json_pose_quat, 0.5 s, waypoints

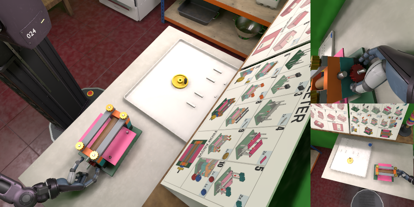R 421 -316 50, 12 99 -7, 75 -14 -64, 55, tips 12 5 104, 22 71 105, 6 74 105, -8 36 50, -18 33 45. Base. Camera 727 -373 802, -22 43 -88, 93 37 -4
{"arm": {"position": [0.421, -0.316, 0.050], "rotation": [0.600, -0.680, -0.267, -0.325], "gripper": 0.055, "thumb": [0.012, 0.005, 0.104], "index": [0.022, 0.071, 0.105], "middle": [0.006, 0.074, 0.105], "ring": [-0.008, 0.036, 0.050], "little": [-0.018, 0.033, 0.045]}, "base": [0.000, 0.000, 0.000]}

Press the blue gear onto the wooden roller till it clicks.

{"arm": {"position": [0.418, -0.333, 0.051], "gripper": 0.051, "thumb": [0.012, 0.007, 0.105], "index": [0.020, 0.071, 0.106], "middle": [0.006, 0.071, 0.105], "ring": [-0.008, 0.034, 0.055], "little": [-0.017, 0.032, 0.049]}, "base": [0.000, 0.000, 0.001]}
